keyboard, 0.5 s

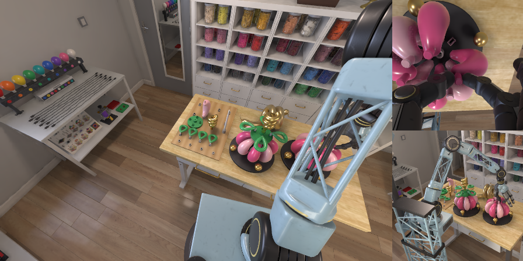R 711 653 403, 8 100 -3, 91 -9 -40, 10, tips 0 -17 175, 30 95 177, 0 17 176, -30 107 171. Base. Camera 848, 0 79 61, 100 0 0

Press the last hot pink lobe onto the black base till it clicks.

> r6 s1 z9 thumb 0 -7 1 index 0 11 -6 middle 0 5 1 ring 0 3 -3
